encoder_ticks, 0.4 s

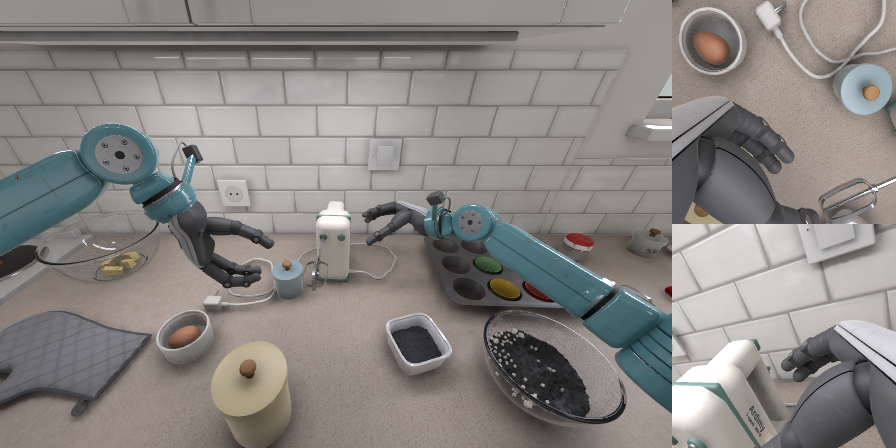R joints 73 33 -59 74 89 -34 46, 670 -78 149, 3 88 -47, 100 -3 1, 91, tips 15 -6 125, 21 100 126, 4 100 125. L joints 92 47 -65 102 104 -88 156, 496 129 198, 13 -89 -45, 11 -43 89, 46, tips 15 -16 124, 21 -77 125, 4 -78 125. Torso joints 300. Base. Head 0 31. Camera 161 0 468, 85 0 -52, 0 -100 0
2876,2425,1379,2896,3064,1656,2575,91,15,-6,125,21,100,126,4,100,125,3092,2588,1309,3208,3231,1046,3823,46,15,-16,124,21,-77,125,4,-78,125,300,0,0,2048,2049,2405

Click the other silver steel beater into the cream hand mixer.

2896,2488,1355,2965,2998,1623,2679,86,15,0,126,21,96,127,5,98,125,3091,2607,1317,3237,3202,1059,3761,54,15,-12,124,21,-81,125,4,-81,125,300,0,0,2048,2049,2405
